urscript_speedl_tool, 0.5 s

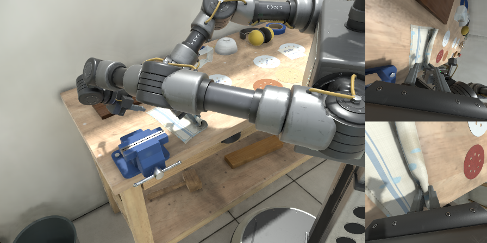R 13 705 843, 36 90 25, 74 -44 51, 13. L -161 605 809, 65 61 45, 50 -79 35, 37. Base. Camera 732, -3 65 76, 100 5 0

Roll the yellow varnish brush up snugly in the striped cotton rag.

speedl(in_tool([-0.002, -0.002, -0.004, -0.06, 0.00, 0.00]), a=5) # right
rq_move(189) # right
speedl(in_tool([-0.001, -0.005, -0.008, 0.02, 0.00, 0.01]), a=5) # left
rq_move(170) # left
set_base([0.000, 0.000, 0.000])
